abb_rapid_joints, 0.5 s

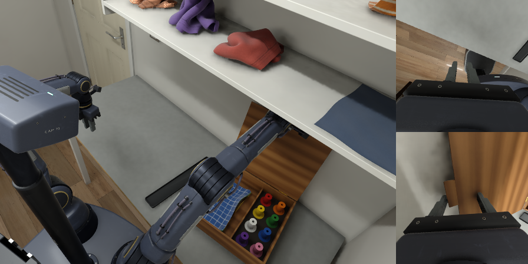R joints -3 28 -20 54 -1 41 78, 698 -401 1199, 80 -11 -59, -58 8 -81, 73. L joints -10 -1 -15 104 -21 76 0, 361 317 1042, 0 0 -100, 0 -100 0, 23. Torso joints 473. Base. Camera -142 -393 1835, 65 28 -70, 48 -87 10
T_ROB_R: MoveAbsJ [-3.2,27.7,-19.7,54.3,-1.0,40.9,78.4], vmax, fine, tool0;
T_ROB_R: g_MoveTo 72.5;
T_ROB_L: MoveAbsJ [-10.1,-0.6,-14.9,103.7,-20.8,76.0,0.0], vmax, fine, tool0;
T_ROB_L: g_MoveTo 22.9;
Set_torso [472.5];
Set_base [0.0,0.0,0.0];

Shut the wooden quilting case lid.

T_ROB_R: MoveAbsJ [-4.1,26.0,-20.1,56.5,-1.6,40.4,78.7], vmax, fine, tool0;
Set_base [0.0,0.1,0.0];
